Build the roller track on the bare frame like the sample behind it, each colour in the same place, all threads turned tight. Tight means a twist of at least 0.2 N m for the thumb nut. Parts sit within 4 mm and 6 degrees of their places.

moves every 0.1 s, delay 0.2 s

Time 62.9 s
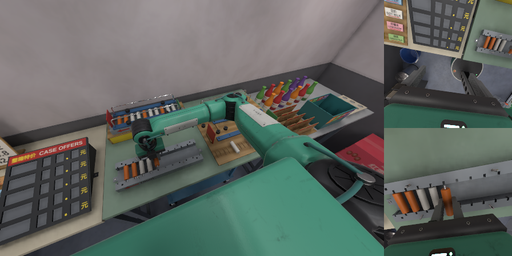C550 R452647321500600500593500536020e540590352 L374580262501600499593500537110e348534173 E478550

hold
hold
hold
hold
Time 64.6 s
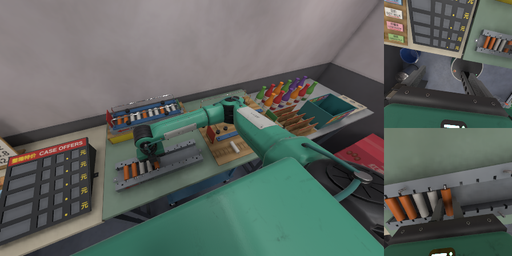C550 R452654321500600500593500536020e540593351 L374581262501600499593500537110e348534173 E478550

hold
hold
hold
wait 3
R500499499
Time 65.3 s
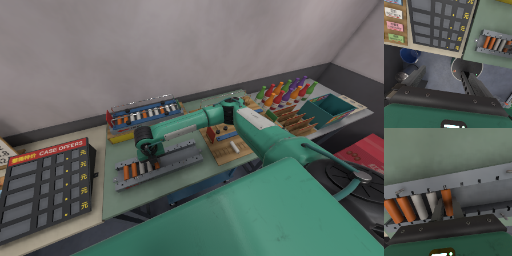C550 R451655321500600500593500536020e540594351 L373580262501600499593500537110e348534173 E478550

hold
hold
R500499499500500500510
R500499499500500500508
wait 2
R501496499
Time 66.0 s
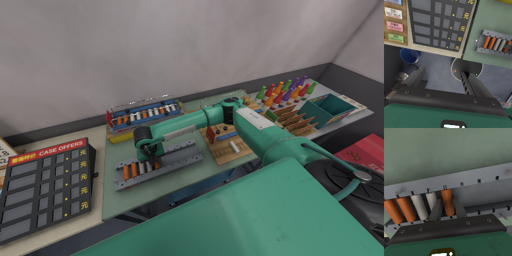C550 R451655321500600500593500536028e539594351 L373580262501600499593500537110e348534173 E478550

R501490499
R505483500501500501503
R513476502501500501503
R526476505500500500503
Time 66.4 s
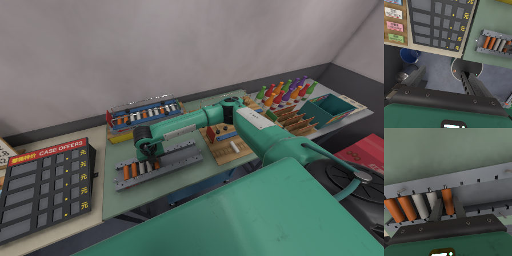C550 R452651321500600500593500536031e540592351 L373581262501600499593500537110e348534173 E478550

R540483509
R550490511500500500503
R554493512
R553494512
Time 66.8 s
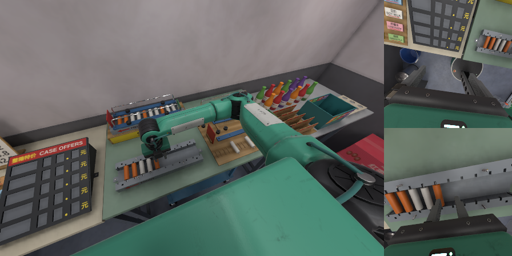C550 R464644324500600501593500536036e555588354 L374581262501600499593499537110e348534173 E478550

R553495512e555488495
R548497510
R540498508
R533499506
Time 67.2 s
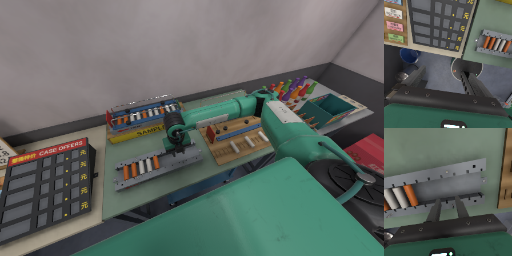C550 R486642329499600501593500536036e578583352 L373580262501600499593499537110e348534173 E478550

R529499506
R532500507
R541500509
R549501511
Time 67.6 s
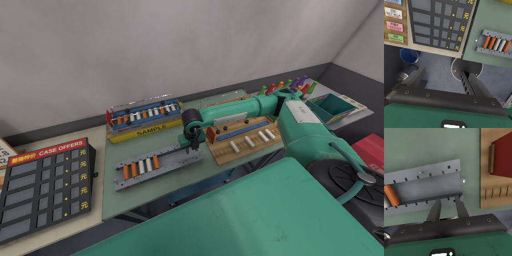C550 R499642332499600501593500536036e593581347 L373580262501600499593499537110e348534173 E478550

R553502512e552483472
R554503511
R554504511
R553506511
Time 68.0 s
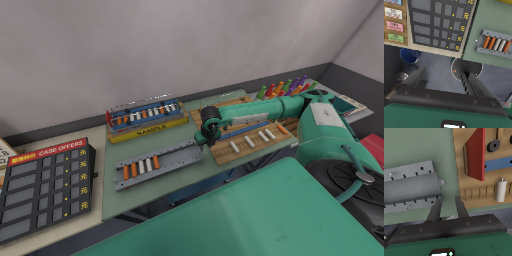C550 R522643337499600501593500536036e614575335 L373580262501600499593500537110e347534173 E478550

R553507512
R551508511
R546508510
R537507508499499500500
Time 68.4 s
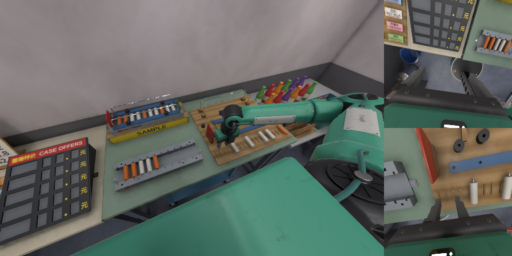C550 R542646342499600501593500536036e632569318 L373580262501600499593500537110e347534173 E478550

R525504505
R513502502500500500500
R505500500
hold
